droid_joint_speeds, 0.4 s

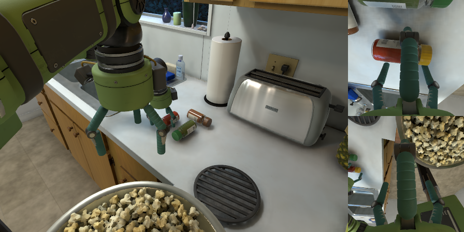R joints 112 19 -89 89 -70 98 -108, 454 -29 256, 0 0 -100, 0 -100 0, 102. L joints 76 62 -86 97 74 -81 22, 494 355 21, 10 10 -99, -25 -96 -12, 89. Torso joints 778. Camera 521 -304 503, 2 82 -57, 100 -2 -1

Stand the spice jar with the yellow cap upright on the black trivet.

[0.00, 0.00, 0.00, 0.00, 0.00, 0.00, 0.00, 0.00, -0.01, 0.00, 0.00, -0.01, -0.01, 0.01, 0.00, 0.53, 0.000]
